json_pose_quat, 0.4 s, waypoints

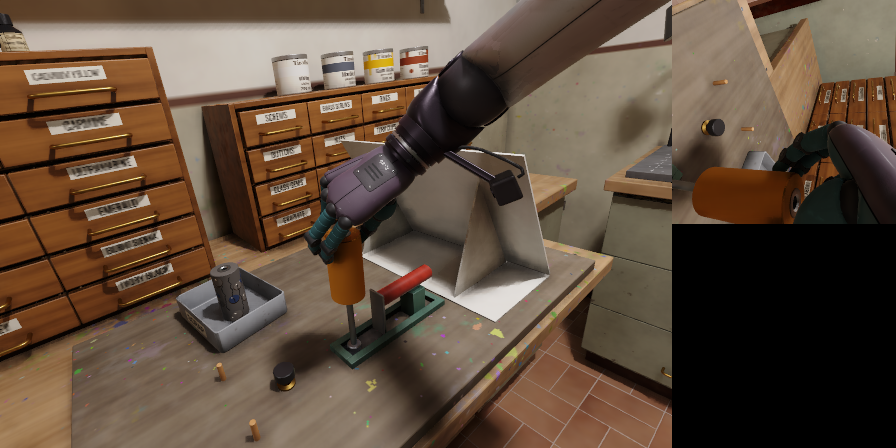R 491 58 1070, 59 -3 -80, 5 100 0, 43, tips 15 17 124, 24 75 126, 6 74 126, -10 42 56, -22 42 51. Base. Camera 164 295 1266, 76 -53 -38, -61 -79 -11
{"arm": {"position": [0.491, 0.058, 1.070], "rotation": [0.313, 0.022, 0.950, -0.009], "gripper": 0.043, "thumb": [0.015, 0.017, 0.124], "index": [0.024, 0.075, 0.126], "middle": [0.006, 0.074, 0.126], "ring": [-0.010, 0.042, 0.056], "little": [-0.022, 0.042, 0.051]}, "base": [0.000, 0.000, 0.000]}

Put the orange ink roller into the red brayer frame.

{"arm": {"position": [0.493, 0.058, 1.003], "gripper": 0.028, "thumb": [0.017, 0.039, 0.120], "index": [0.023, 0.063, 0.123], "middle": [0.006, 0.063, 0.122], "ring": [-0.011, 0.043, 0.056], "little": [-0.022, 0.042, 0.050]}}
